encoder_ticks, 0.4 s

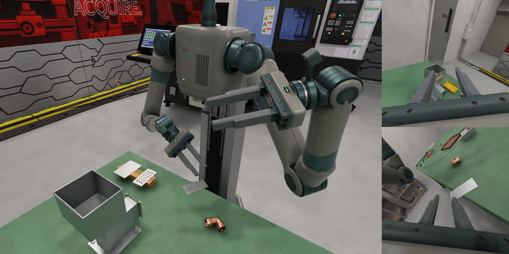R joints 7 17 -60 127 -143 51 32, 296 192 38, 9 92 -39, 57 -37 -73, 35. L joints 15 38 46 134 -80 91 13, 462 368 394, 70 -68 -23, -58 -73 36, 56. Torso joints 770. Camera 810 624 593, -64 -60 -48, -69 72 1
2131,2236,1370,3496,420,2633,2417,35,2223,2486,2570,3577,1133,3086,2199,56,770

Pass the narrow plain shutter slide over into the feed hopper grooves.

2019,2253,1410,3446,492,2435,2429,35,2208,2451,2453,3508,1232,3126,2200,43,770
